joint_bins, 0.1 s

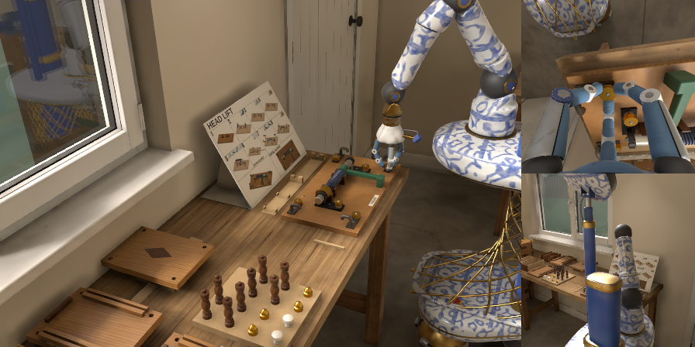R joints -48 28 -13 130 16 23 -32, 339 205 43, 0 1 -100, 61 80 1, 19, tips 0 -18 146, 15 9 146, -15 9 146. Torso joints 518. Base. Camera -66 1803 893, 43 -77 -47, -88 -46 -5

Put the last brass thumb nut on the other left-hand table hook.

115 130 113 128 147 131 157 9 128 123 130 133 132 131 123 132 131 129 128 128 128
